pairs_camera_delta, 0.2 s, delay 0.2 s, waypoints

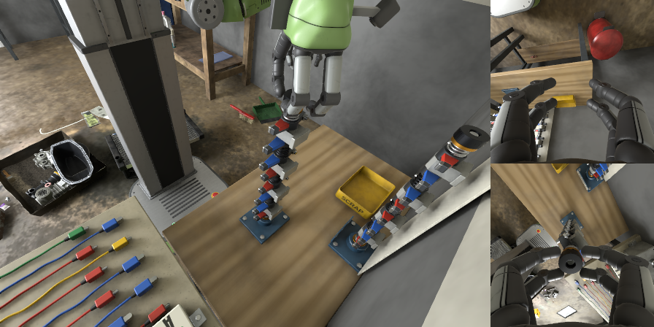R 73 -89 338, -6 66 75, 12 75 -65, 27, tips 18 -22 131, 18 20 130, -18 18 130, -18 -20 130. L 208 -343 777, 17 89 42, 86 -35 37, 50, tips 19 33 147, 18 -33 147, -18 -33 147, -18 33 147. Base. Camera 1285, 5 -66 -75

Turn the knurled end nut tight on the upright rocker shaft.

R: position x=+2 y=-1 z=+1 rotation rx=+3.3 ry=-35.4 rz=-40.5 grip=-1 thumb thumb_x=+0 thumb_y=+0 thumb_z=+0 index index_x=+0 index_y=+0 index_z=+0 middle middle_x=+0 middle_y=+2 middle_z=+1 ring ring_x=+0 ring_y=+0 ring_z=+0 | L: position x=-1 y=+0 z=+0 grip=-1 thumb thumb_x=+0 thumb_y=+0 thumb_z=+0 index index_x=+0 index_y=+0 index_z=+0 middle middle_x=+0 middle_y=+0 middle_z=+0 ring ring_x=+0 ring_y=+0 ring_z=+0 | base forward=+1 left=+0 turn_left=+0.0
